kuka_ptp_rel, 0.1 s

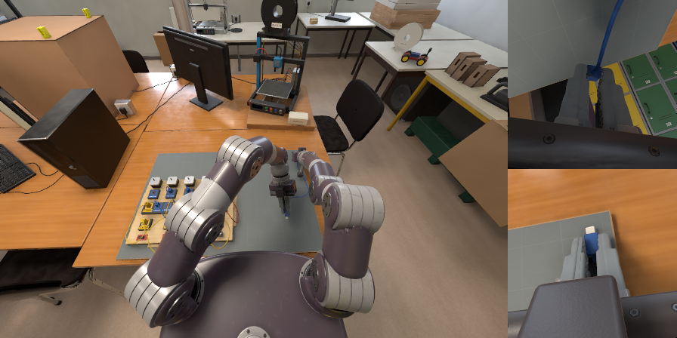R joints 10 46 78 2 59 8 -65, 691 -268 31, 76 -1 -65, 0 -100 0, 14. L joints -37 55 5 78 -149 -69 -5, 327 -145 99, -58 -18 -79, -26 -89 39, 14. Torso joints 624. Base. Camera 19 -4 763, 62 -2 -79, -3 -100 0

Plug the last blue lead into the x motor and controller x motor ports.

R: PTP_REL {A1 -0.02, A2 -2.34, A3 0.02, A4 2.76, A5 -0.74, A6 0.03, A7 0.74}
R: GRIP(0.0)
L: PTP_REL {A1 0.25, A2 -1.08, A3 0.27, A4 1.05, A5 -0.12, A6 0.44, A7 -1.02}
L: GRIP(0.0)
